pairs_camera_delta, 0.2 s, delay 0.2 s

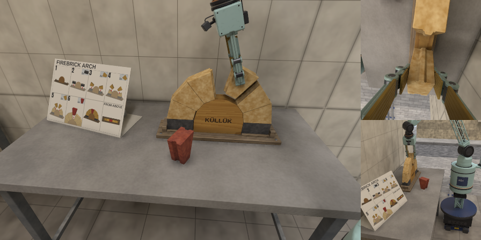R 216 -167 734, 31 82 49, 9 -53 84, 54. Camera 514, 0 -85 -53

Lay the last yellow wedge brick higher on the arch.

position x=+6 y=+15 z=+8 rotation rx=-0.4 ry=+0.0 rz=-0.1 grip=-13
